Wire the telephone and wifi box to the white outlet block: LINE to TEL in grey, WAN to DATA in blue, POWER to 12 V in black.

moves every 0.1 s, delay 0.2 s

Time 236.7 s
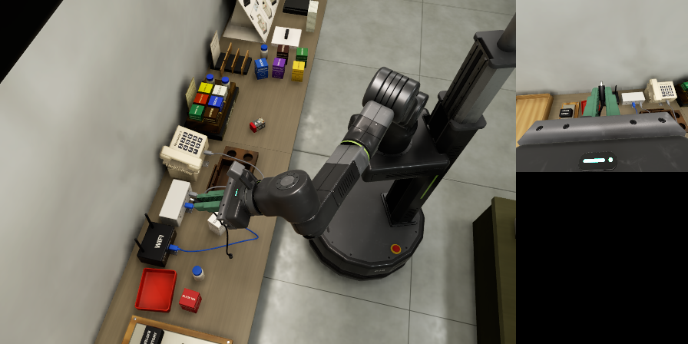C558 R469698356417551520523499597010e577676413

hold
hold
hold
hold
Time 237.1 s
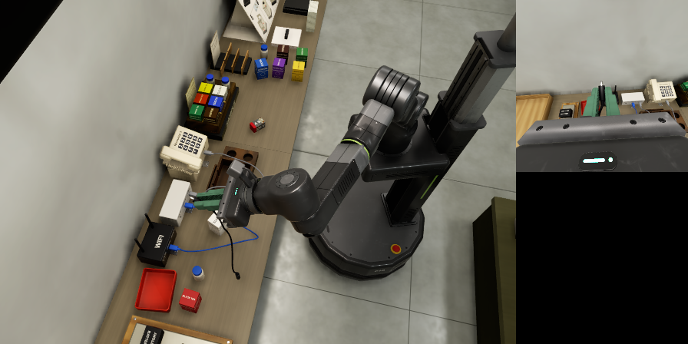C558 R469698356417551520523499597010e577676414

hold
hold
hold
hold
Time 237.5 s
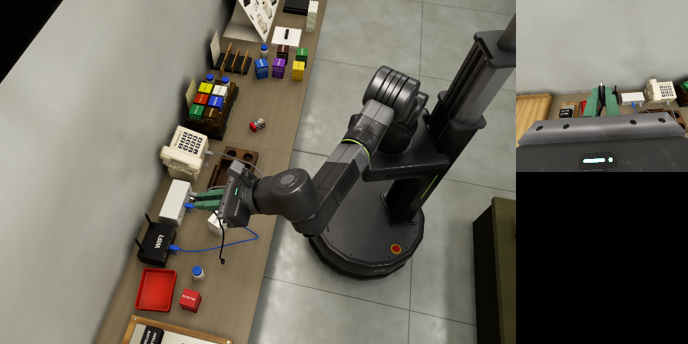C558 R469698356417551520523499597010e577676414

hold
hold
hold
hold
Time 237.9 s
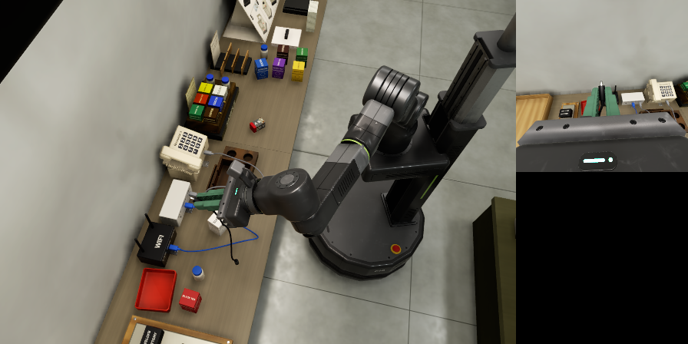C558 R469698356417551520523499597010e577676414

hold
hold
hold
hold
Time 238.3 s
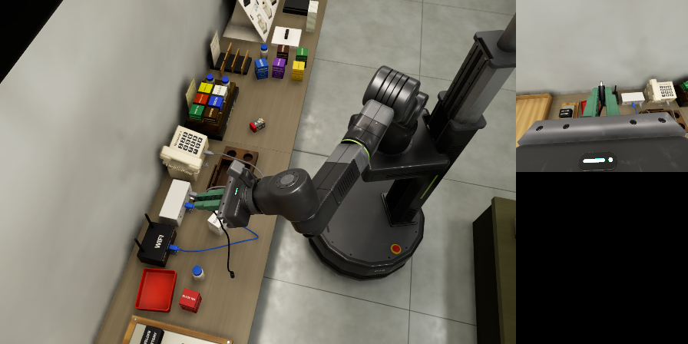C558 R469698356417551520523499597010e577676414

hold
hold
hold
hold
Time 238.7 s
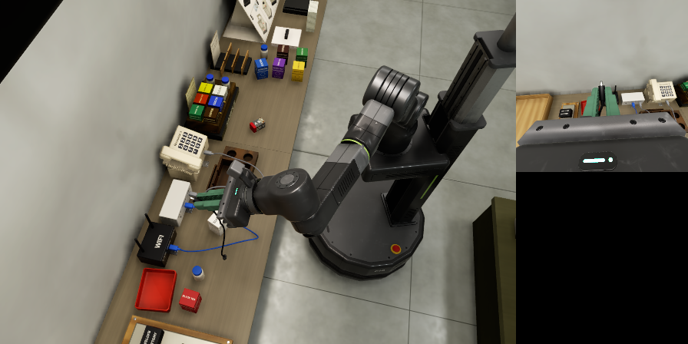C558 R469698356417551520523499597010e577676414

hold
hold
hold
hold
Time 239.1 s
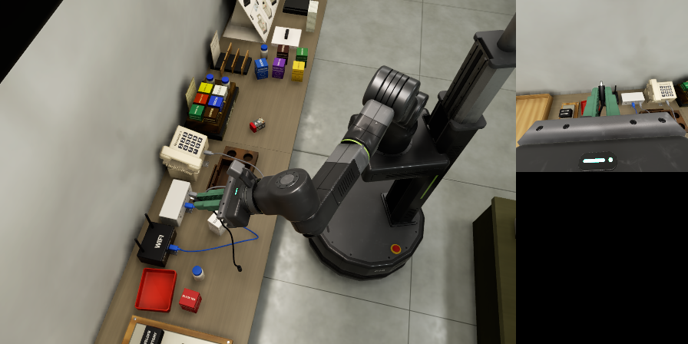C558 R469698356417551520523499597010e577676414

hold
hold
hold
hold
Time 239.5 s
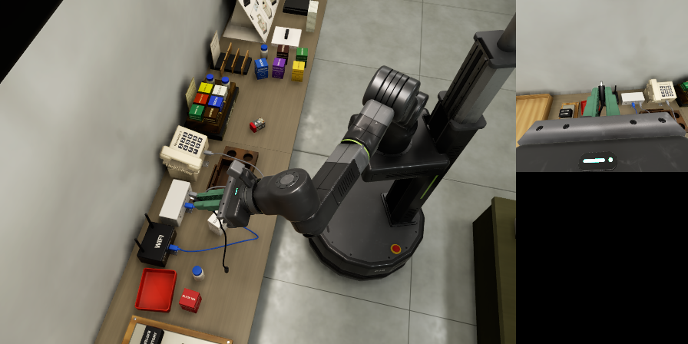C558 R469698356417551520523499597010e577676414

hold
hold
hold
hold
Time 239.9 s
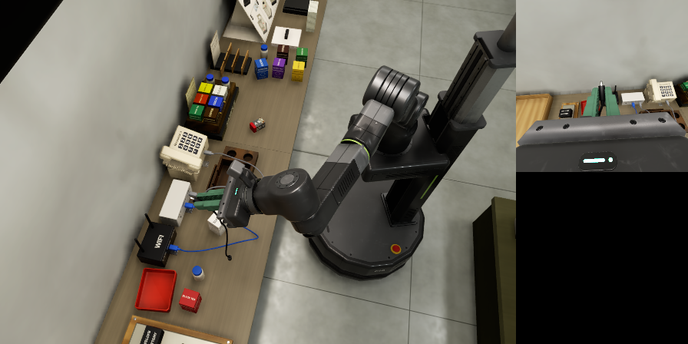C558 R469698356417551520523499597010e577676414

R502500501
R502507497499499500500
R503516492
R505527487499499499500
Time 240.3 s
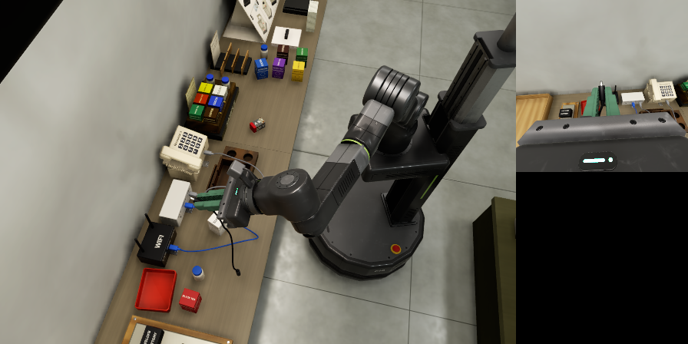C558 R469699355416551519522500597010e577676413

R506536483499498498500
R507541482498497498500
R507544483498497498500
R507547489499498497500
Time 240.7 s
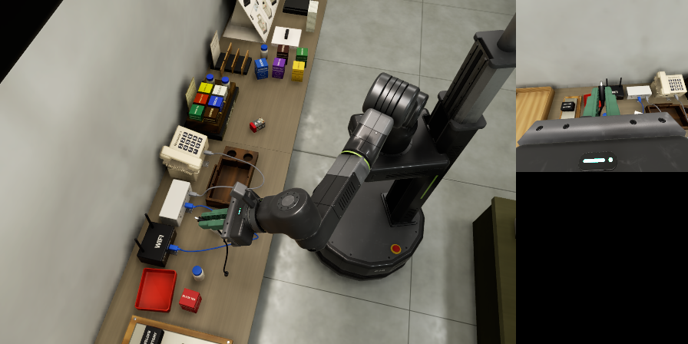C558 R471714348417554516520501598010e577679410

R505548497500499496500
R502545512500501496500
R500540527501503495500
R496534537501503495500
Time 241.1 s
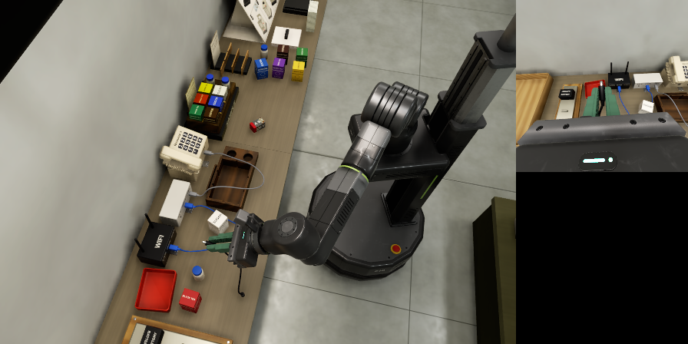C558 R473736346420558515519501598010e576682407

R493531539501503496500
R488532537500503496500
R485534532500502496500
R482537528499501497500
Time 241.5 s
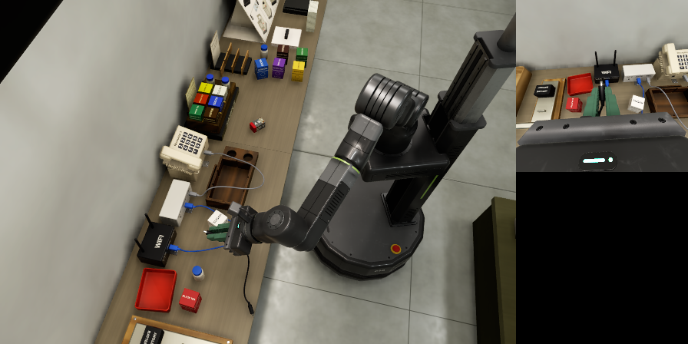C558 R469751362424563519523498597010e572680412

R480539524499500498500
R479540520498499498500
R480541517
R482543514498499499500
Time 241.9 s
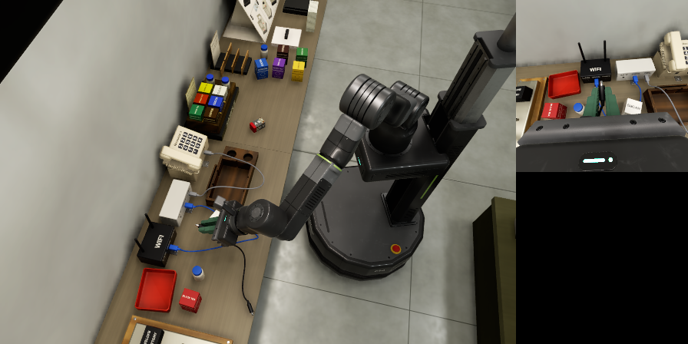C558 R460768373427566518523499597010e563685414

R484544511498499498500
R487542509499500498500
R490538506
R493529503
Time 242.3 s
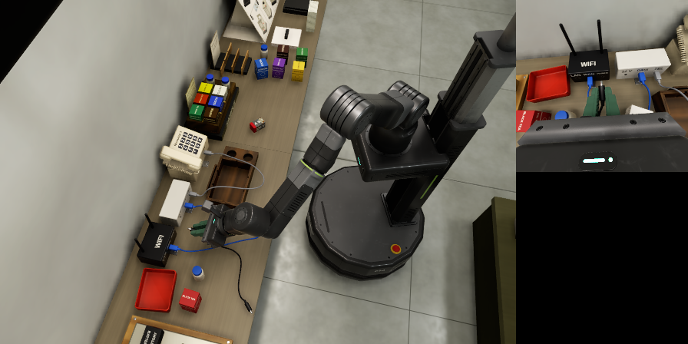C558 R453788377429568517523500597010e553695413

R496519502
R499508502
hold
hold
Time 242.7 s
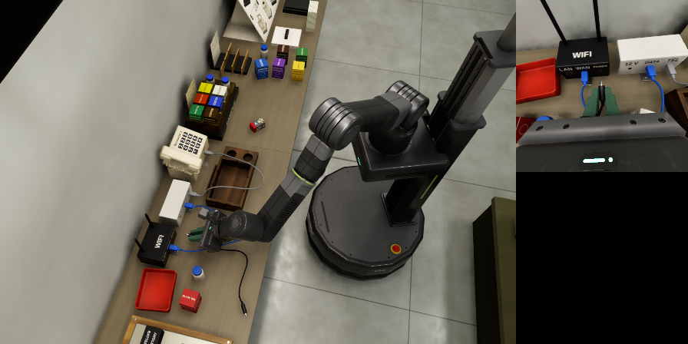C558 R450797378429568517523500597010e549701411

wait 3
R501498500
hold
R500499500
hold
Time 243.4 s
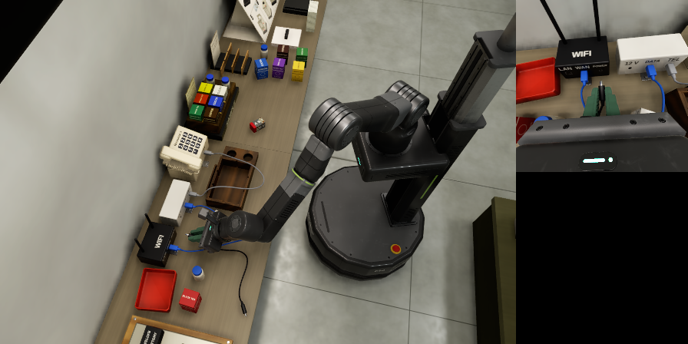C558 R451797378429568517523500597010e549701411

R501499501
hold
R500500501499500498500
R497503502499500495500
R493506503498500491500
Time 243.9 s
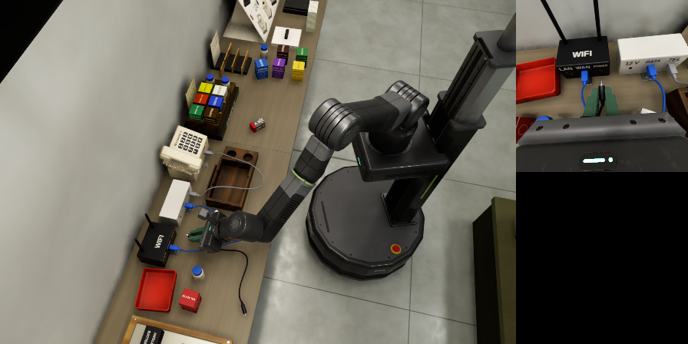C558 R450797378429569517523500597010e549701411

R490510504497500487500
R490511504497500486500
R491510503497500487500
R491507503497500490500
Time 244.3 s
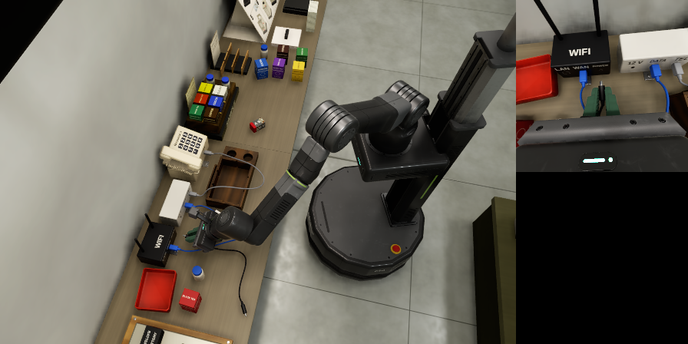C558 R447801379441579514523500597010e546705412

R489504504498500494500
R490500504
R496499502
hold
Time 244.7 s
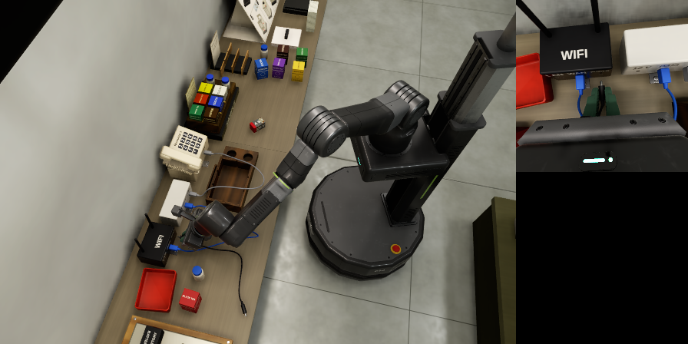C558 R442804380451587511523500597010e542711413

hold
hold
R498499501
R495498501500499500500
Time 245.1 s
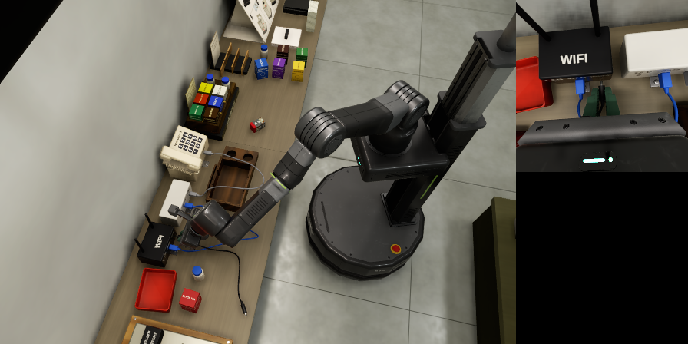C558 R441804380451587511523500597010e541711413

R495499502
R495499503
R494499503
R492499503
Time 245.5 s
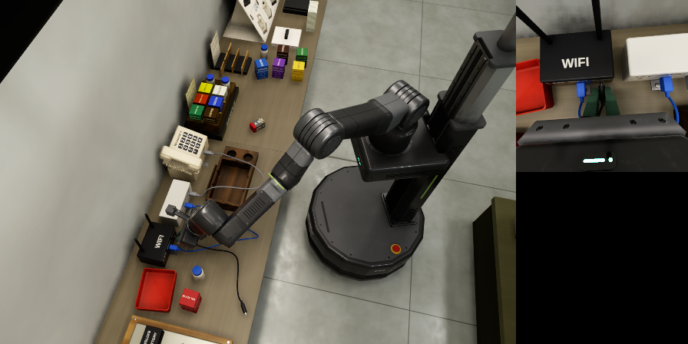C558 R440804380452587511522500598010e540712413

hold
hold
hold
R493499502
R491499502
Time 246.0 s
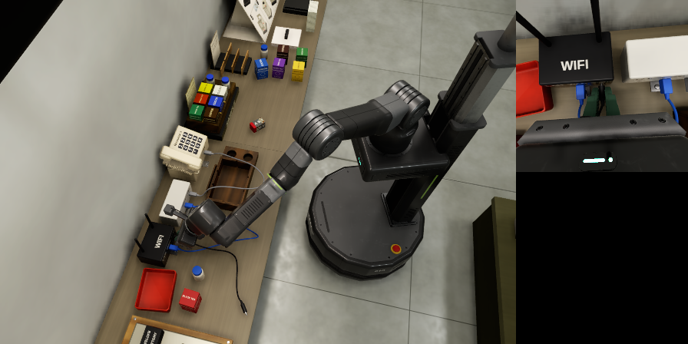C558 R439804381452587511522499598010e540714413

R490499503500500503500
R490499503
hold
hold
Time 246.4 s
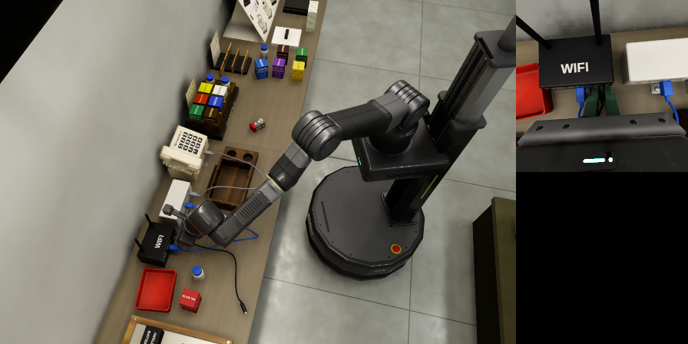C558 R438804381452587512522499597010e539715413

hold
R494499502
R496499501
R499499501499500501500
